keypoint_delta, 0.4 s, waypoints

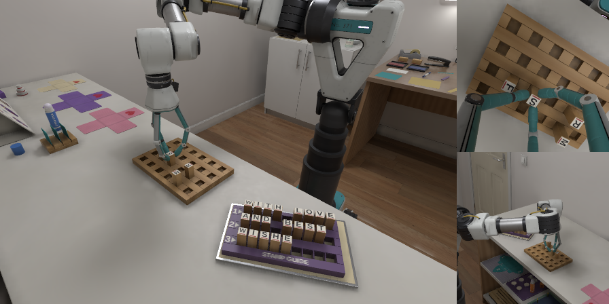R -167 422 619, 0 100 0, 73 0 -69, 18, tips 0 -13 199, 14 8 200, -16 9 200. Base. Camera 477, 0 56 83, 100 0 0

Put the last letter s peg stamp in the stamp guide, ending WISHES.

R501480499512500489487500512t500502499i493497498m508495498 B500500500
